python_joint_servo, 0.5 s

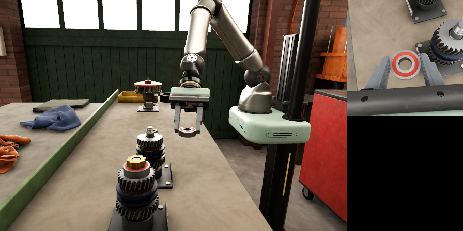R joints 0 37 49 115 49 3 88, 427 448 130, 15 70 -69, 98 -22 -1, 46. Torso joints 526. Base. Camera 519 1034 328, -9 -96 -27, -100 9 2
arm.servo_j([-0.008, 0.650, 0.862, 2.008, 0.860, 0.057, 1.542])
arm.gripper.move(0.046)
torso.move(0.526)
base.move(0.000, 0.000, 0.000)

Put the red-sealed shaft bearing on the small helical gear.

arm.servo_j([-0.337, 0.600, 0.422, 1.708, 0.815, 0.280, 1.796])
arm.gripper.move(0.036)
